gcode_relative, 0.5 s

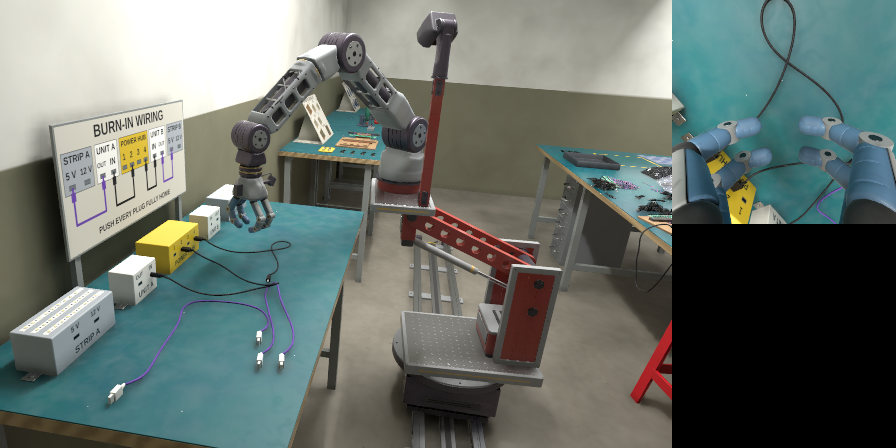R 706 498 93, 0 -1 -100, -85 52 -1, 36, tips 18 -30 131, 18 22 131, -18 23 131, -18 -21 131. Base. Camera 401 1727 570, 5 -94 -34, -99 -8 6

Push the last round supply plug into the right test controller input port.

G91 G1 X-24.6 Y6.0 Z-1.9 A-3.0 B2.1 C21.4 S21.0
M100 (thumb) 0.0 5.3 -1.5
M100 (index) 0.0 -6.7 -2.1
M100 (middle) 0.0 -6.0 -2.1
M100 (ring) 0.0 5.7 -2.0
